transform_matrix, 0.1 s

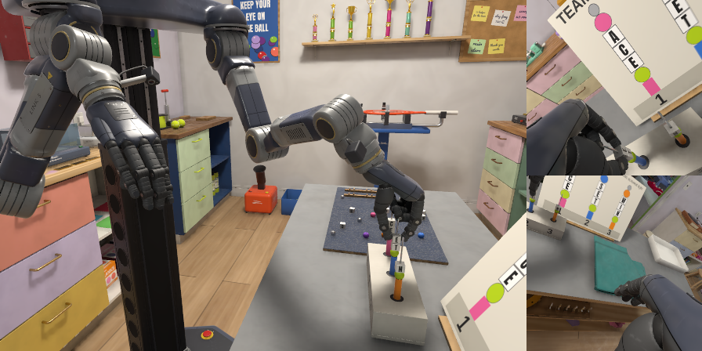R 355 -240 250, 0 0 -100, 100 0 0, 96, tips 15 -12 123, 21 106 124, 4 106 125, -13 107 122, -28 104 102. L 634 91 135, 0 0 -100, -87 -48 0, 4, tips 15 -33 124, 16 -60 126, 7 -44 73, -10 -40 65, -21 -39 58. Base. Camera 826 -493 412, -64 72 -28, 75 66 -2
right matrix: 0.002 1.000 -0.002 0.355 1.000 -0.002 0.001 -0.240 0.001 -0.002 -1.000 0.250; gripper: 0.096; thumb: 0.015 -0.012 0.123; index: 0.021 0.106 0.124; middle: 0.004 0.106 0.125; ring: -0.013 0.107 0.122; little: -0.028 0.104 0.102
left matrix: 0.484 -0.875 0.001 0.634 -0.875 -0.484 0.003 0.091 -0.002 -0.002 -1.000 0.135; gripper: 0.004; thumb: 0.015 -0.033 0.124; index: 0.016 -0.060 0.126; middle: 0.007 -0.044 0.073; ring: -0.010 -0.040 0.065; little: -0.021 -0.039 0.058
base: 0.000 0.000 0.000

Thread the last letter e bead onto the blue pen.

right matrix: 0.002 1.000 -0.003 0.355 1.000 -0.002 0.002 -0.240 0.002 -0.003 -1.000 0.249
left matrix: 0.484 -0.875 0.002 0.633 -0.875 -0.484 0.003 0.091 -0.002 -0.003 -1.000 0.134; gripper: 0.001; thumb: 0.015 -0.034 0.124; index: 0.016 -0.058 0.125; little: -0.021 -0.039 0.059
